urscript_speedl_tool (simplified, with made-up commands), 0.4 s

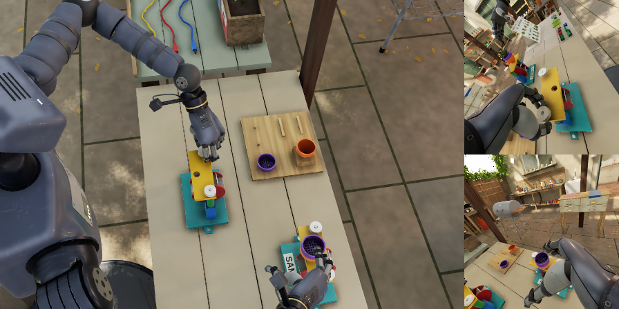R 163 1099 393, -25 64 72, 94 0 33, 96, tips 15 -12 123, 21 106 124, 4 106 125, -13 107 122, -28 104 102. L -50 1230 755, 0 100 0, -51 0 86, 35, tips 15 -22 124, 24 -72 125, 6 -72 125, -10 -40 66, -22 -39 59. Base. Camera 1403, 2 86 52, 100 -2 0

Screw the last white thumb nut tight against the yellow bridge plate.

right: speedl(in_tool([0.000, 0.000, 0.000, 0.00, 0.00, 0.00]), a=5)
right: rq_move(0)
right: set_thumb([0.000, 0.000, 0.000])
right: set_index([0.000, 0.000, 0.000])
right: set_middle([0.000, 0.000, 0.000])
right: set_ring([0.000, 0.000, 0.000])
right: set_little([0.000, 0.000, 0.000])
left: speedl(in_tool([0.001, -0.001, 0.000, 0.01, 0.01, -1.16]), a=5)
left: rq_move(162)
left: set_thumb([0.000, 0.000, 0.000])
left: set_index([0.000, 0.000, 0.000])
left: set_middle([0.000, 0.000, 0.000])
left: set_ring([0.000, 0.000, 0.000])
left: set_little([0.000, 0.000, 0.000])
set_base([0.000, 0.000, 0.000])
